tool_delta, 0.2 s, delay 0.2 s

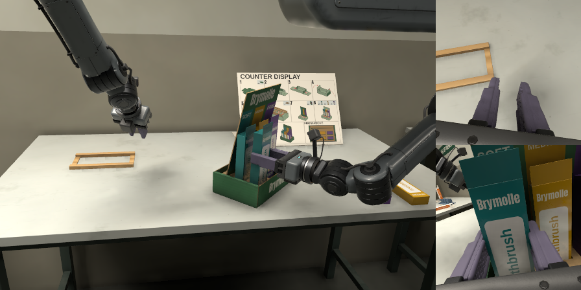R 128 351 888, -81 -1 59, 59 1 81, 51. L -226 334 1009, 1 72 69, 98 14 -16, 26. Base. Camera 481, 1 34 94, 100 -3 0

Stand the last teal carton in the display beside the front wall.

R484499501500499499510 L500500500 B500500500
